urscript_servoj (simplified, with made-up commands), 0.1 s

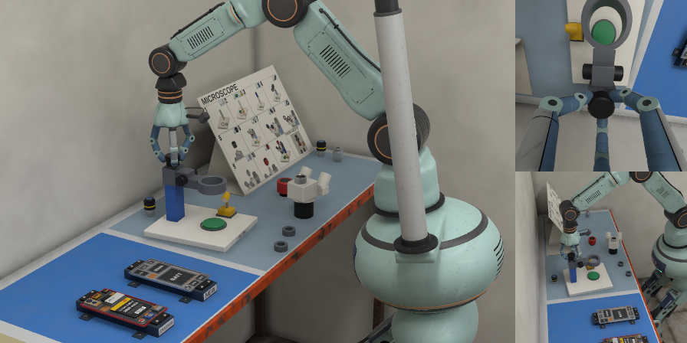R joints 4 28 86 1 57 -62, 531 -34 947, 0 0 -100, 54 84 0, 30, tips 0 -22 146, 20 10 146, -21 14 146. Torso joints 236. Base. Camera -304 1759 1683, 30 -88 -37, -95 -32 -1
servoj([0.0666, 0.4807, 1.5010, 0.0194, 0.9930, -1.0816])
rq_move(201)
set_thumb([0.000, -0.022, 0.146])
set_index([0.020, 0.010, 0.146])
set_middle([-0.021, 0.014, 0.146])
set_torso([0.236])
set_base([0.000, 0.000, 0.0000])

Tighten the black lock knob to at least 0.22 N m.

servoj([0.0694, 0.4825, 1.4949, 0.0190, 0.9953, -0.6130])
rq_move(227)
set_thumb([0.000, 0.008, 0.129])
set_index([-0.017, -0.009, 0.119])
set_middle([0.015, -0.012, 0.118])
set_base([0.000, 0.000, -0.0001])
